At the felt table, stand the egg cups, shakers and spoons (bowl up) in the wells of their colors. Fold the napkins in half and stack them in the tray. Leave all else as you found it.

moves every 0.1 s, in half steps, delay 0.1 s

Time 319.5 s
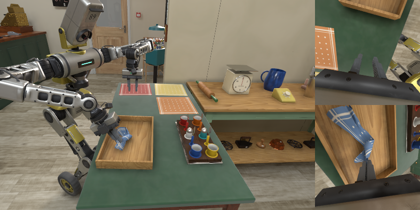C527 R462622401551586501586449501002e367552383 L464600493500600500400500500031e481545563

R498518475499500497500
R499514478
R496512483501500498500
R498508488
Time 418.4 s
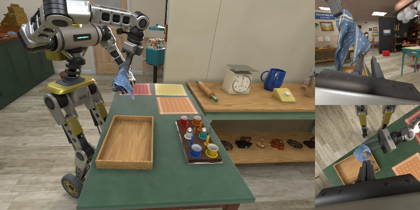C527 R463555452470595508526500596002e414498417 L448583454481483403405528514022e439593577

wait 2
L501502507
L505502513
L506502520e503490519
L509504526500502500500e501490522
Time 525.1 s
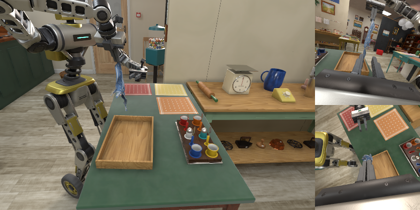C527 R454544447510588547598499481002e381488397 L464581496480491402402500520025e429580605

R508474536490500502500 L508494532
R510472537490500502500 L509486530503502499500
R511472535490500502500 L509478526504502500500
R509474534490500502500 L508470523506502501500e505476518
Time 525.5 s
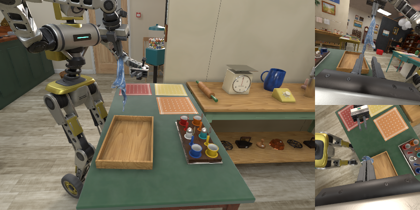C527 R456538454508591540598500480002e386483404 L466580503480492402402500520025e428577609

R508476532490500502500 L510464522507504499500e506478516
R508480527493502501500 L510462522505504498500
R507484525493502501500 L510468517505502498500
R505486519 L507474514504502500500
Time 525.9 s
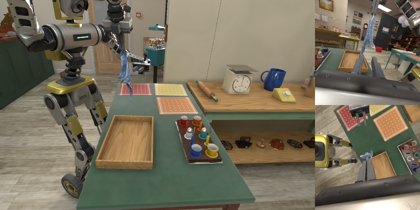C527 R458533461507594534598500480002e390478411 L468572508478497403403500522025e429571612

R504488515496500500500 L504480511503502499500
R503492508 L502488505e499500502
Re502492510 L501496503e496506498
R500500500 Le496504498
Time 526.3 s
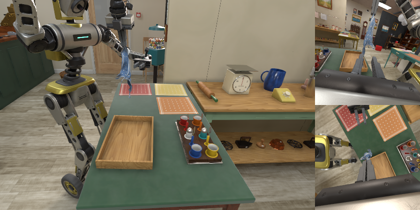C527 R459530465507595530598500480002e392476414 L469568510476500403403500524025e431568614

hold
hold
hold
hold
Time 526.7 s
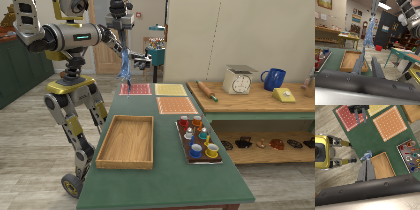C527 R459530465507595530598500480002e391475415 L469568510477500403403500523025e430569614

hold
hold
hold
hold
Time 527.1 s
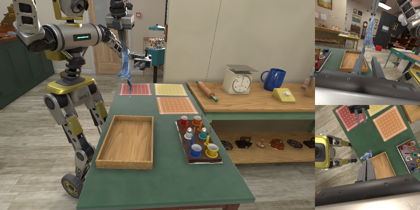C527 R459530465507595530598500480002e391475415 L469568510477500403403500523025e430569614

hold
hold
hold
hold
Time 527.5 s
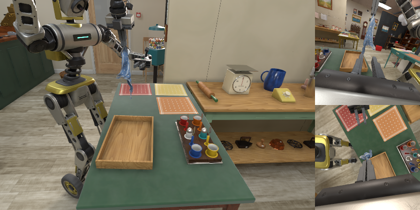C527 R459530465507595530598500480002e391475415 L469568510477499403403500523025e430569614

hold
hold
hold
hold
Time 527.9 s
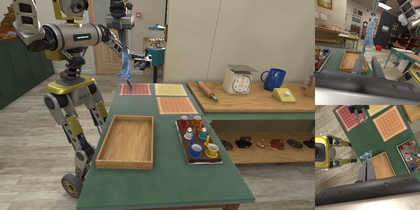C527 R459530465507595530598500480002e391475415 L469568510477499403403500523025e430569614

hold
hold
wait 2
R500500500500506500500 L501500498
R502500501500512500500 L501500494
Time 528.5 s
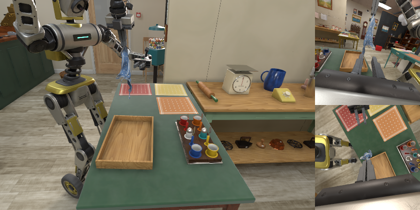C527 R459530465507595530598500479002e391475415 L469568510477499403403500523025e430569614

R502500501500518500500 L501502492499500497500
R500500500499524502500 L502502490498500495500
R502500501500528500500 L502504490496500494500
R502500501500528500500 L500504489
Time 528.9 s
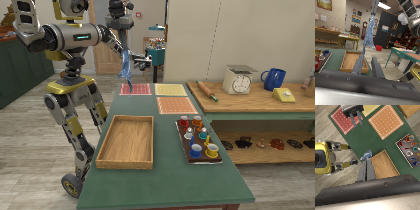C527 R459530465511595529594500465002e390473416 L470568509476499403403503524025e431570613

R502500501500528500500 L500504489497500497500
R500500500500528500500 L500502489497500497500
R500500500500528500500 L502502490495500496500
R502500501500528500500 L503504488496500494503
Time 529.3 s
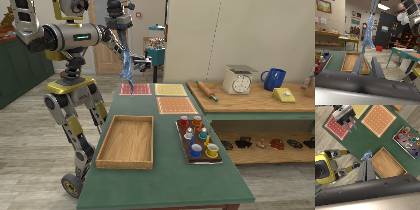C527 R460531465517595526584500446002e387471418 L470569506476497403403506524025e431573611

R501500503500526500500e494494504 L503504488498500495500
R502500501498526499500e496500498 L502502490497500497500
R501500498500528500500 L500504489497500497500
R500500500500528500500e494494504 L500504489497500497500
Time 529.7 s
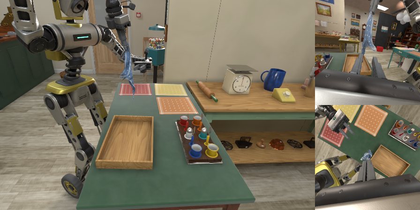C527 R460531465522595522572500430002e385469419 L470570504476495403403510524028e432575608

R500500500500528500500e497498501 L502502490498500495500
R502500501500528500500e498500499 L502504490498500495500
R500500500500528500500 L500504489497500497500
R500500500500528500500e497494507 L500502489495500496500
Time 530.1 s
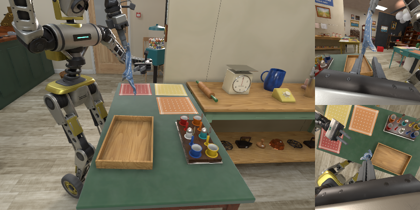C527 R460531465526595517556500417002e385468419 L470571501476495403404514523028e433577606

R500500500500528500500e500498504 L502504490
R500500500500528500500 L503504488497500497500
R500500500500528500500e500494509 L501504487498500495500
R500500500500528500500e503498503 L500502489498500495500
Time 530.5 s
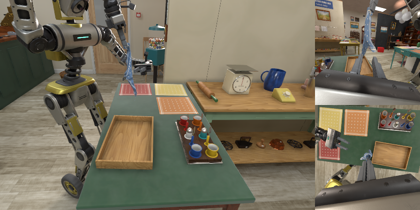C527 R460530465529595511537500407002e384467421 L471571499475493403404517523028e433580604

R501500498500526500500 L502504490497500497500
R501500498500526500500e502496510 L502504490495500496500
R500500500498528499500e505500504 L500502489496500494500
R498500499500528500500e507502503 L500502489498500495500
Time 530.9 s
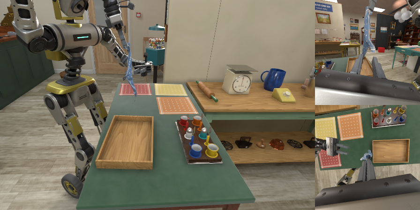C527 R460530465530595505518500402002e384466422 L471572497475491404405521523028e434582601

R500500500500528500500 L502504490497500497500
R500500500500528500500 L502504490497500497500
R500500500500528500500e503494514 L500504489497500497500
R498500499500528500500e508500506 L501504487498500495500
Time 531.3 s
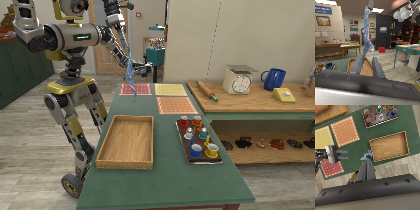C527 R460530465531595499497500400002e385465425 L471573494475490404406525522028e434583598

R498500499500528500500 L503504488498500495500
R500500500500528500500 L502502490497500497503
R500500500500528500500e507498514 L500502489497500497500
R498500499500528500500e511502505 L500504489495500496500
